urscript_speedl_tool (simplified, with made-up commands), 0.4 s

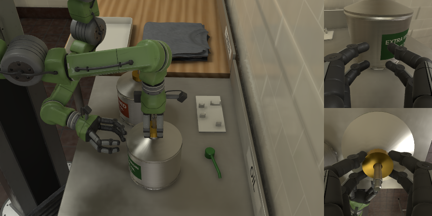R -21 739 705, 0 100 0, -2 0 -100, 34, tips 19 -25 145, 18 25 145, -18 25 145, -18 -26 145. L -139 853 754, 91 17 -38, -38 0 -92, 30, tips 19 23 147, 18 -23 147, -18 -23 146, -18 23 146. Base. Camera 938, 0 68 73, 100 0 0

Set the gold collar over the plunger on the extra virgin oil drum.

right: speedl(in_tool([0.000, -0.001, 0.003, -0.02, -0.01, 2.11]), a=5)
right: rq_move(217)
right: set_thumb([-0.001, -0.003, 0.002])
right: set_index([0.003, 0.007, 0.004])
right: set_middle([0.002, 0.007, 0.004])
right: set_ring([0.001, -0.008, 0.005])
left: speedl(in_tool([0.000, 0.000, -0.001, 0.00, 0.00, 0.00]), a=5)
left: rq_move(195)
left: set_thumb([0.000, 0.000, 0.000])
left: set_index([0.000, 0.000, 0.000])
left: set_middle([0.000, 0.000, 0.000])
left: set_ring([0.000, 0.000, 0.000])
set_base([0.000, 0.000, 0.000])
